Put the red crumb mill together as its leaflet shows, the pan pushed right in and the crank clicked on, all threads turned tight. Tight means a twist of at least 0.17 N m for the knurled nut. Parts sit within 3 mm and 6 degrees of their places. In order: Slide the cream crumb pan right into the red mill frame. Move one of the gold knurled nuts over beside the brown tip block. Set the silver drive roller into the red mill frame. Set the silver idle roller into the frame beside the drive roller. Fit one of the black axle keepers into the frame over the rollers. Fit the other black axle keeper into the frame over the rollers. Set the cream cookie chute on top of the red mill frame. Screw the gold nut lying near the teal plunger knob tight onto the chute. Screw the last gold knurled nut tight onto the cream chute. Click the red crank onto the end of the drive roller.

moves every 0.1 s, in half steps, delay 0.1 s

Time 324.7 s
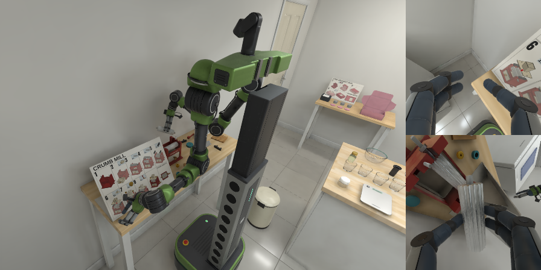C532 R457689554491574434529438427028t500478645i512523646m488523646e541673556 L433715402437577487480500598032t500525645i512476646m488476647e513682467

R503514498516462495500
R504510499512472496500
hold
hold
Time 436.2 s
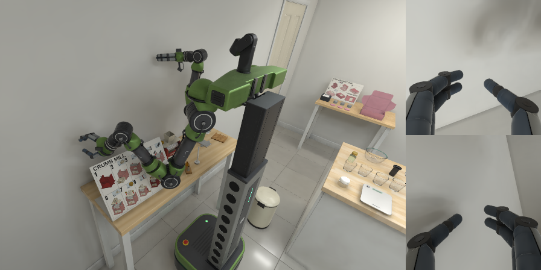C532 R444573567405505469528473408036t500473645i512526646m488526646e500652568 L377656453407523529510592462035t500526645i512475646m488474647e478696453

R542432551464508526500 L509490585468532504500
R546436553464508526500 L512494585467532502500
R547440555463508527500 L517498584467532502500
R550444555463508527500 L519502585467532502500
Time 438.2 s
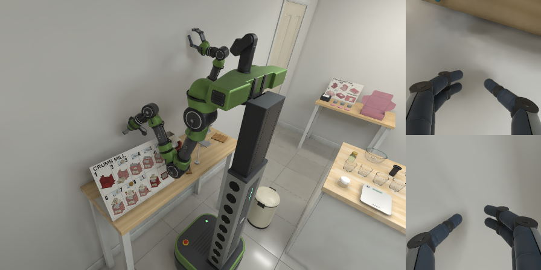C532 R487545622428440536553420472036t500473645i512526646m488526646e525648610 L411672519459571556439525424035t500526645i512475646m488474647e486697473

R550532562457508516500 L568536539470536500500
R549538564459508515500 L570536536470536500500
R549542561459508515500 L571536530470536500500
R549546561458508513500 L572536524472534498500
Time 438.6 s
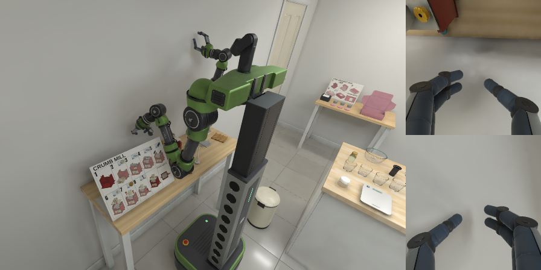C532 R496552634436445554560421490036t500473645i512526646m488526646e533652614 L423678526470582550424511436035t500526645i512475646m488474647e492699474

R548552559458510513500 L571536520470534497500
R548556559458510513500 L572536517470534500500
R548562556458512513500 L571536513470534500500
R549566554458512513500 L572536507470536500500
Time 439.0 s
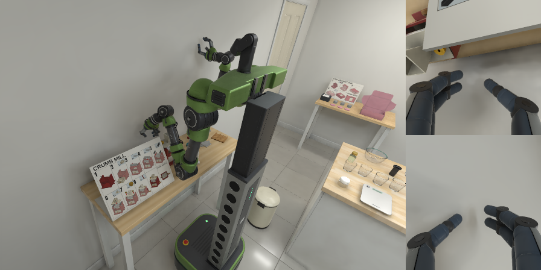C532 R505561646444456571567426507036t500473645i512526646m488526646e542657616 L436685529480590539412501452035t500526645i512475646m488474647e498700473

R549572551458512513500 L571534503470536500500
R550576548458512513500 L572534500470536500500
R550580545457512512500 L569534497471534501500
R551584542457512512500 L570534494473534500500
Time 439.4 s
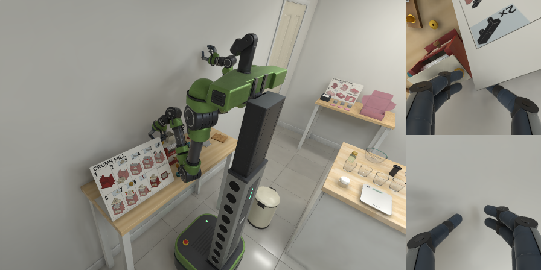C532 R514575655453472584574436519036t500473645i512526646m488526646e551664614 L449692530486596525404493472035t500526645i512475646m488474647e503701469

R550590538458514511500 L569534492473536500500
R550594535458514511500 L569534492474538499500
R551598530458514511500 L569536489474538499500
R552602527458514511500 L569540487476538498500
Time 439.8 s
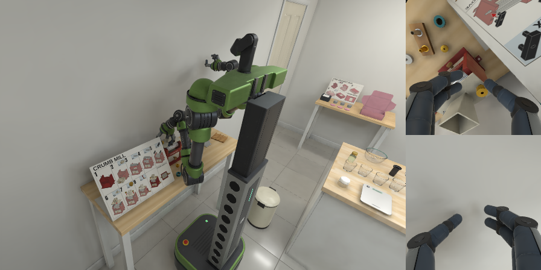C532 R523592663462492592580448528036t500473645i512526646m488526646e559672611 L461698529490599511401490496035t500526645i512475646m488474647e508701463

R551608520458514511500 L570546481476538495500
R551610515458516511500 L568554478476538495500
R551612510460516509500 L566564482480538492500
R550612504460516509500 L562570490486534491500
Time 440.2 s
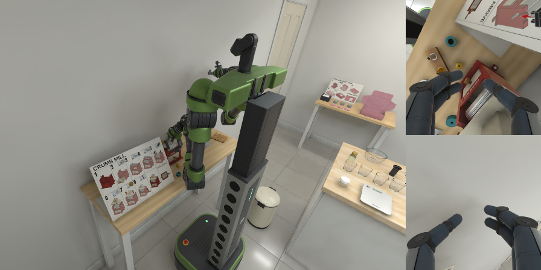C532 R533614667471516594587463533036t500473645i512526646m488526646e569682600 L475708525493600497403494523035t500526645i512475646m488474647e511701452

R550614498461514508500 L554574506495526489500
R549616492461514508500 L543574518503518488500
R547616486463514507500 L522572521507506490500
R543610484467514506500 L504564512510496493500
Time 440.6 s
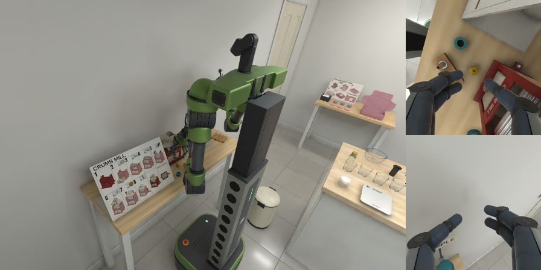C532 R542636667478536591591476532036t500473645i512526646m488526646e574690589 L483721527498600496406500535035t500526645i512475646m488474647e511700445

R529574486478510504500 L495544504
R515536489
hold
hold
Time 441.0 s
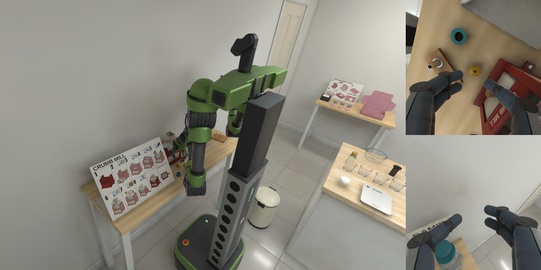C532 R546645665481544588593480530036t500473645i512526646m488526646e576694582 L482727528500600498405501533035t500526645i512475646m488474647e512700443

hold
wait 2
R501496494
hold
hold
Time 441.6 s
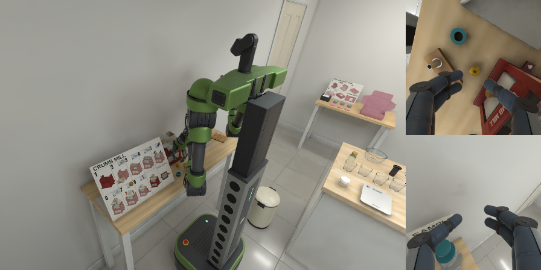C532 R546645665481544588593480530036t500473645i512526646m488526646e576694582 L482727528500600499405500533035t500526645i512475646m488474647e512700443

R499498496
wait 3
R515538487490504503500 L498508497503496500500
R530578476478508504500 L493516497
R540606463470512507500 L495516496503496500500
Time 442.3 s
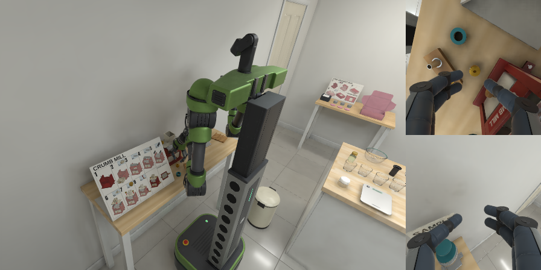C532 R547649664482547586594482530036t500473645i512526646m488526646e577695577 L482728528500600499405500532035t500526645i512475646m488474647e512700442

R543610457469512505500 L498508497
R542610452469512505500
R538608447472510506500
R536608444474510504500
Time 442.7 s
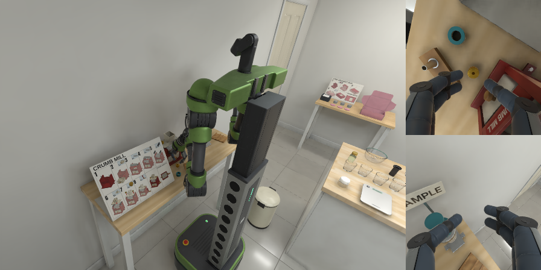C532 R554669656485562577596491526036t500473645i512526646m488526646e579700561 L481729528500600500405500530035t500526645i512475646m488474647e512699441

R534606438474510504500
R533600434476510505500
R531592433478510504500
R523572444482506503500
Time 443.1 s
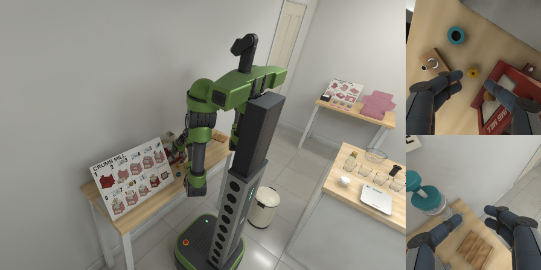C532 R560688646487572568598498521036t500473645i512526646m488526646e579701542 L481729528500600500405500530035t500526645i512475646m488474647e512699441

R518548460490504503500
R509526479494502502500
hold
R500502497
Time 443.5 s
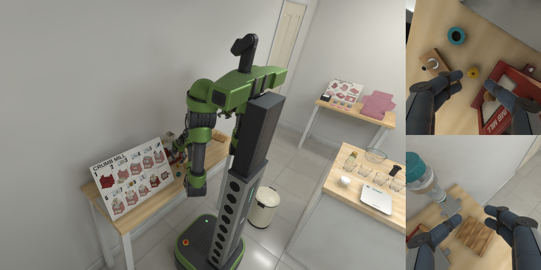C532 R562696639488576564598500518036t500473645i512526646m488526646e578701535 L481729528500600500405500530035t500526645i512475646m488474647e512699441

hold
hold
L500508497
L499518498
L499534498
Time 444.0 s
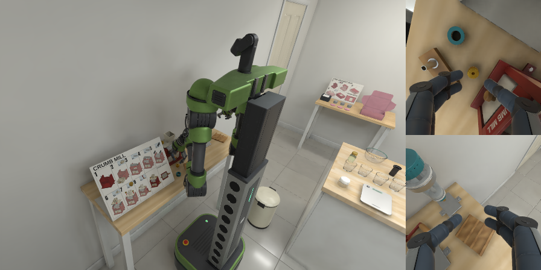C532 R562697639488577563598501518036t500473645i512526646m488526646e578701535 L481730528500600500405500530035t500526645i512475646m488474647e512699441

L499544498
L499544498
L499538496
L500526497
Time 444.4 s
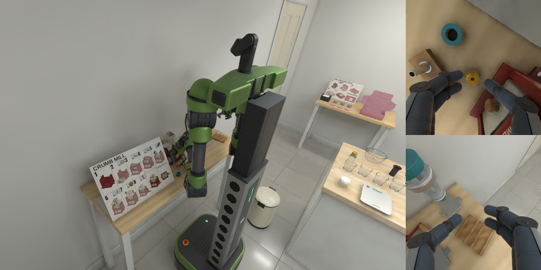C532 R562697639488577563598501518036t500473645i512526646m488526646e578701535 L481737528500600500405500530035t500526645i512475646m488474647e513699439

L499516498
L500508500
hold
hold
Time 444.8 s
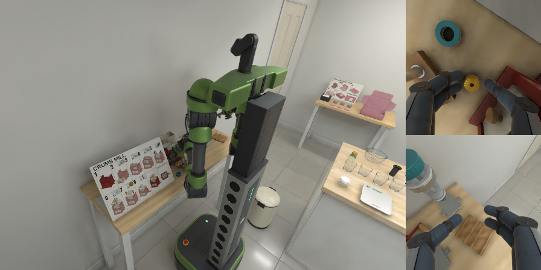C532 R562697639488577563598501518036t500473645i512526646m488526646e578701535 L481740528500600500405500530035t500526645i512475646m488474647e513699439

Lt500496500i500504500m500504500
Lt500488500i500511500m500512500
Li500511500m500512500
Lt500497499i500502499m500502499
Lt500495498i500504499m500504498
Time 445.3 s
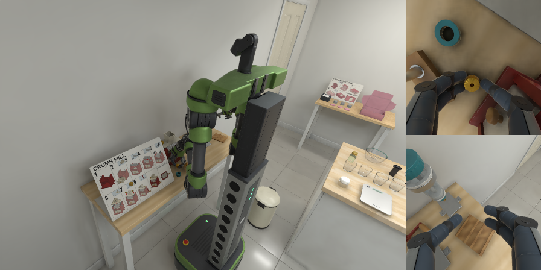C532 R562697639488577563598501518036t500473645i512526646m488526646e578701535 L481740528500600500405500530019t500518646i512482647m488482647e513699439

Lt500490495i500507497m500508496
Lt500488495i500509497m500510497
L500492497t500490496m500510497
L500482497
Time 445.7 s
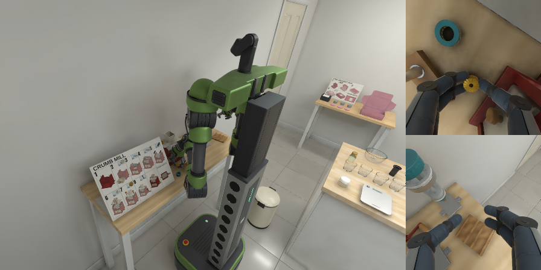C532 R562697639488577563598501518036t500473645i512526646m488526646e578701535 L481740528500600500405500530015t500515644i512484646m488483646e513699439

L500468497
L502458499
L500458500
L502468499
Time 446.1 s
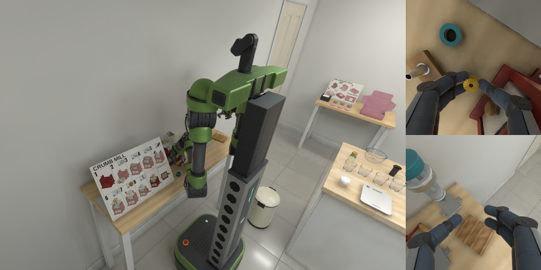C532 R562697639488577563598501518036t500473645i512526646m488526646e578701535 L481736528500600500405500530015t500515644i512484645m488483646e513699439

L502482499
L502492499
hold
hold
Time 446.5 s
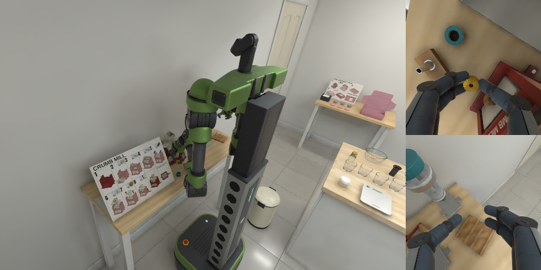C532 R562697639488577563598501518036t500473645i512526646m488526646e578701535 L481732528500600500405500530015t500515644i512484645m488483646e512699441

hold
L500492497
L502480499
L507458503500504500500
L513436508500508500500
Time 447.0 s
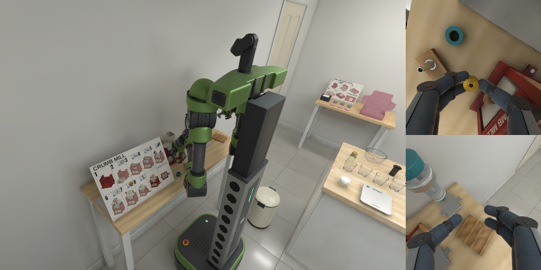C532 R562697639488577563598501518036t500473645i512526646m488526646e578701535 L481730528500600500405500530015t500515644i512484645m488483646e512699442

L526418518499518498500
L540406531497526500500
L547404545496532498500
L550410555498534497500
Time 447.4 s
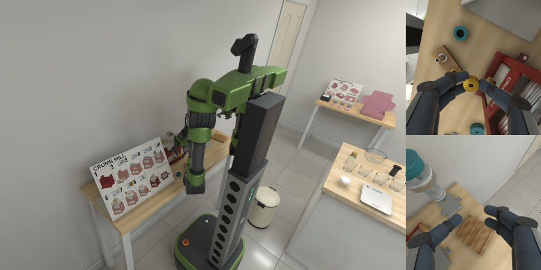C532 R562697639488577563598501518036t500473645i512526646m488526646e578701535 L486715532500600499409500541014t500515644i512484645m488483646e510701452

L540422565499528496500
L523436570501518494500
L500450572502504496500
L480460571504494495500
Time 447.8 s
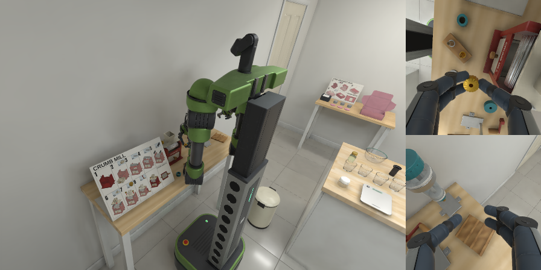C532 R562697639488577563598501518036t500473645i512526646m488526646e578701535 L492702543502600499416502554014t500515644i512484645m488483646e509701470

L459470569505482496500
L443476564503474498500
L434482555503470498500
L432488547503470500500
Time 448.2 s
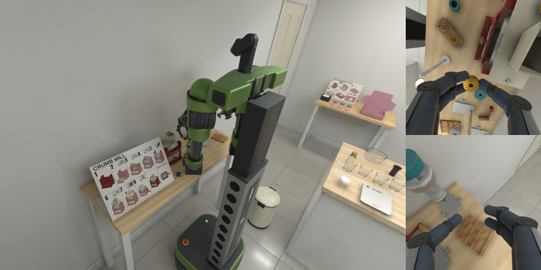C532 R562697639488577563598501518036t500473645i512526646m488526646e578701535 L485697556504600500411504545014t500515644i512484645m488483646e506698485

L437494533501470502500t500492498i500508498m500510497
L445498523500472503500
L461502511498480501500
L478504504500488500500
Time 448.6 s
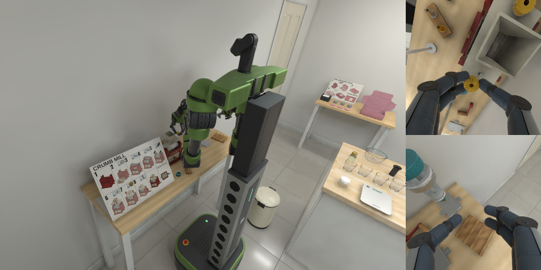C532 R562697639488577563598501518036t500473645i512526646m488526646e578701535 L474696563504600501404503529015t500516645i512485646m488484646e502695492

L492506499500494500500
hold
L500500497
hold
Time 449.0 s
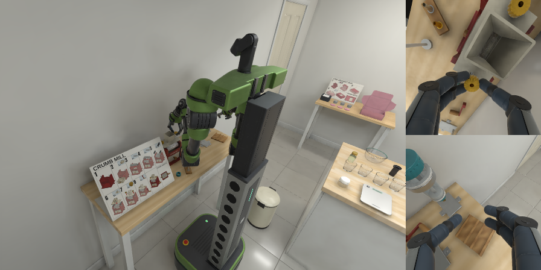C532 R562697639488577563598501518036t500473645i512526646m488526646e578701535 L472697563504600501403504525015t500516645i512486646m488484646e502695492

hold
L500502497
L502506496500500503500
L503512493
L503516493
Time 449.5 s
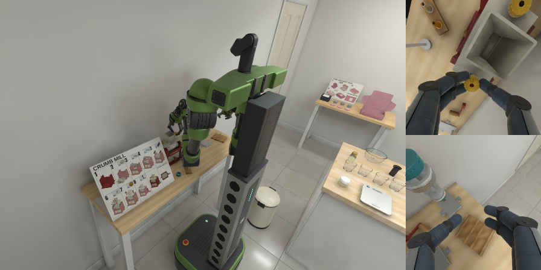C532 R562697639488577563598501518036t500473645i512526646m488526646e578701535 L472699563503600501403503525015t500516645i512486646m488484646e502695492

L502518496500504500500
L500518497500510500500
L500512497500522500500
L500506497500532500500
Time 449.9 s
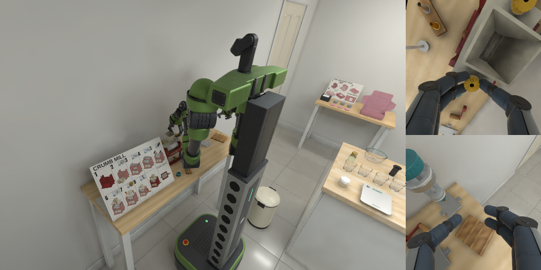C532 R562697639488577563598501518036t500473645i512526646m488526646e578701535 L472702563503600500405503531014t500516645i512486646m488484646e503696489

L500502497500540500500
L502502496500542500500
L502502496500544500500
L502502496502544499500t500490496i500505498m500508497
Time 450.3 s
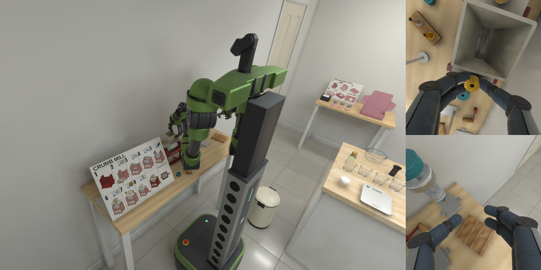C532 R562697639488577563598501518036t500473645i512526646m488526646e578701535 L472702563503600499415503553014t500517645i512487645m488485646e502697487

L499502496502544499500
L501504494500540500500
L502504496500532500500
L502504496500522500500
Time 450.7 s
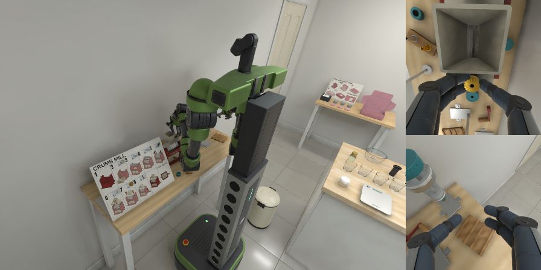C532 R562697639488577563598501518036t500473645i512526646m488526646e578701535 L472702563502600499430502572014t500517645i512487645m488485646e502698485

L501502494500512500500
L501502494500506500500
hold
hold
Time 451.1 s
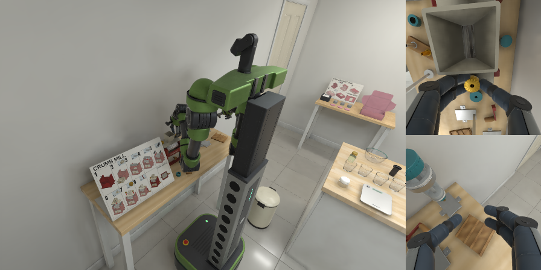C532 R562697639488577563598501518036t500473645i512526646m488526646e578701535 L472702563502600499434502575014t500517645i512487645m488485646e502698484

Lt500492497i500503499m500506498
Lt500497499i500501499m500502499
Lt500501500i500499500m500499500
Lt500502500i500498500m500498500
Lt500503500i500496500m500496500
Lt500504500i500495500m500496500
L500500497
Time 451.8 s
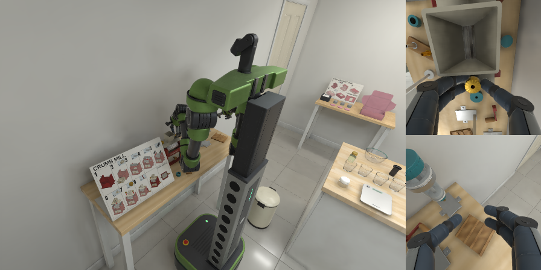C532 R562697639488577563598501518036t500473645i512526646m488526646e578701535 L472703563502600499434503575020t500520645i512484645m488482646e502698484

hold
Li500497501m500498500
L500498497500496500500t500501500i500497501
L502498496501490502500i500497501
L505496496501480502500m500499501
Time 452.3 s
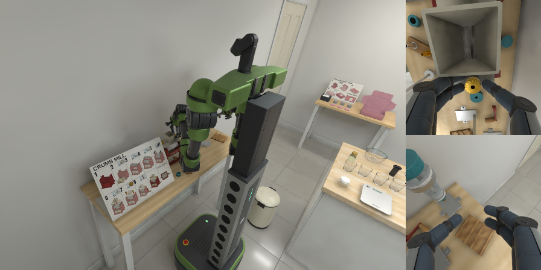C532 R562697639488577563598501518036t500473645i512526646m488526646e578701535 L472703563503600499433503575027t500523645i512479646m488478646e502698484

L506494495501472502500t500501501i500498501m500499501
L508494494501466504500
L508494494501464504500
L506494495500470503500
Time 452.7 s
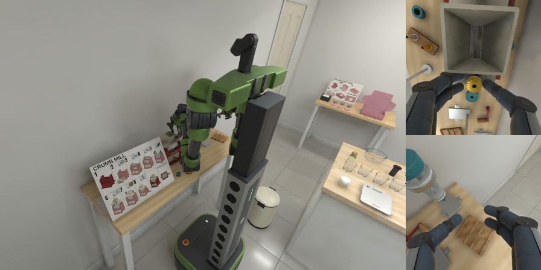C532 R562697639488577563598501518036t500473645i512526646m488526646e578701535 L473702562501600500422501562030t500524646i512477647m488477647e503698485

L508496497501480502500
L518498504t500499499
L533498511500496500500
L544498503t500497499
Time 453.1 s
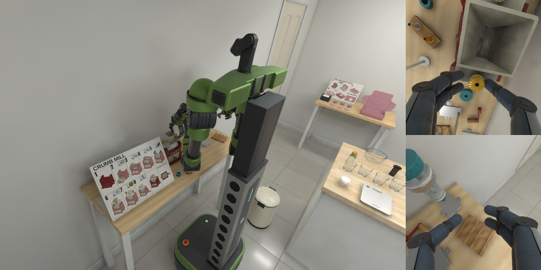C532 R562697639488577563598501518036t500473645i512526646m488526646e578701535 L475702563500600500415500553033t500527646i512477647m488477647e504697486

L547498486
L536500464t500493499
L517500448t500490498
L490502443t500488498
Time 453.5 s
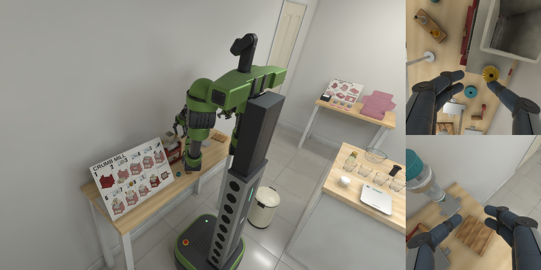C532 R563697640488577563598501518036t500473645i512526646m488526646e578701535 L482701562500600501415500553035t500529646i512477647m488477647e506698483

L464502444t500488497
L445502456t500487497
L441502486
L462502525t500504501
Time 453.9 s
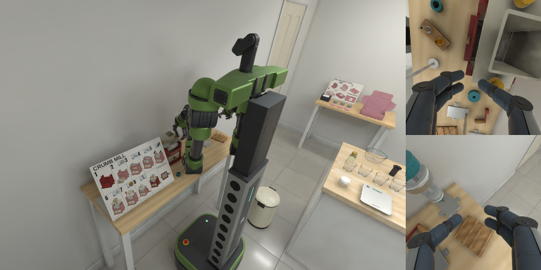C532 R563697639488577563598501518036t500473645i512526646m488526646e578701535 L479701556500600500416500554022t500517643i512477647m488477647e505699479

L489500550t500506502
L518500549t500507502
L539498536
L550498511t500501500
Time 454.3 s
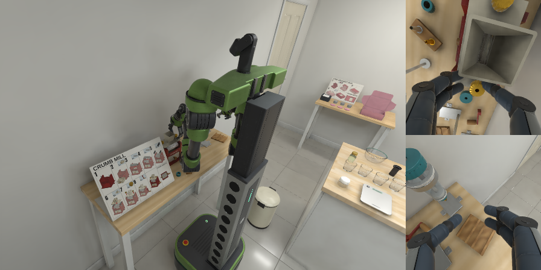C532 R562697639488577563598500518036t500473645i512526646m488526646e578701535 L474702563500600500415500552032t500526646i512477647m488477647e504697486

L548498485
L533500461t500496499
L514500448t500494499
L489500444t500492499
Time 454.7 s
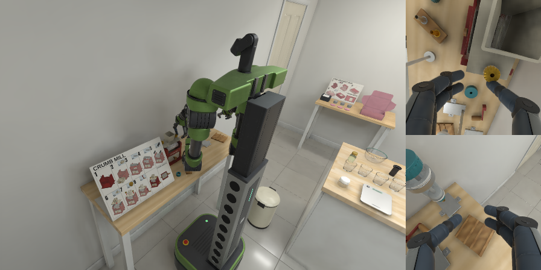C532 R563697639488577563598501518036t500473645i512526646m488526646e578701535 L482702563500600501415500553037t500531647i512477647m488477647e506698485

L466502446t500489498
L447502457t500486497
L438502469t500486497
L495498484502500499500t500488496m500499500 B500500500
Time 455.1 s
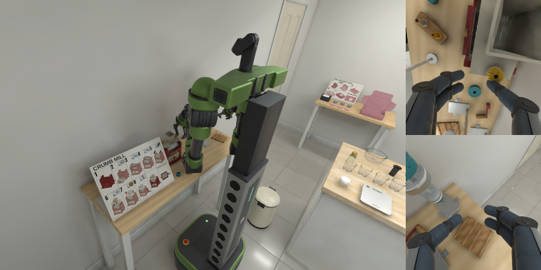C532 R564698641488577563598501518036t500473645i512526646m488526646e578701535 L481701562501600503418500558036t500530647i512477647m488477647e505699481

L505498479t500490497
Lt500487496
Lt500484496
Lt500483495
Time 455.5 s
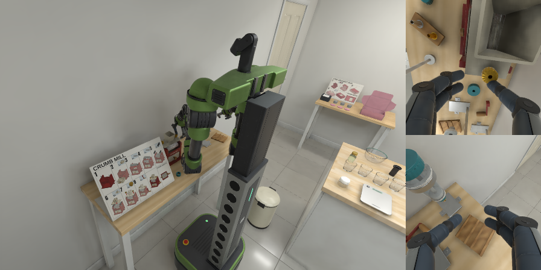C532 R562697639488577563598500518036t500473645i512526646m488526646e578701534 L480701562503600505420499560037t500531647i512477647m488476647e505699481

Lt500482495
R501496494 Lt500483495
hold
Lt500498500
